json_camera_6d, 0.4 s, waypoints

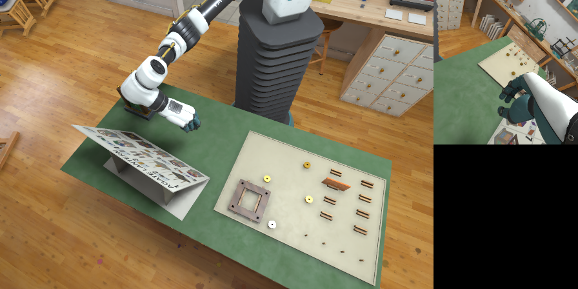R -98 -71 761, 11 44 89, 97 16 -19, 13, tips 15 33 125, 24 61 125, 7 61 125, -10 40 66, -22 39 60. Base. Camera 823, -4 -47 -88
{"arm": {"position": [-0.098, -0.071, 0.761], "rotation": [0.227, -0.886, 0.405, 0.968, 0.159, -0.195], "gripper": 0.013, "thumb": [0.015, 0.033, 0.125], "index": [0.024, 0.061, 0.125], "middle": [0.007, 0.061, 0.125], "ring": [-0.010, 0.040, 0.066], "little": [-0.022, 0.039, 0.060]}, "base": [0.000, 0.000, 0.000]}

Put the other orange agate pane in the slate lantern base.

{"arm": {"position": [-0.097, -0.071, 0.760], "rotation": [0.227, -0.886, 0.405, 0.968, 0.160, -0.193], "gripper": 0.013, "thumb": [0.015, 0.033, 0.125], "index": [0.024, 0.061, 0.125], "middle": [0.007, 0.061, 0.125], "ring": [-0.010, 0.040, 0.066], "little": [-0.021, 0.040, 0.059]}, "base": [0.060, 0.050, 0.215]}
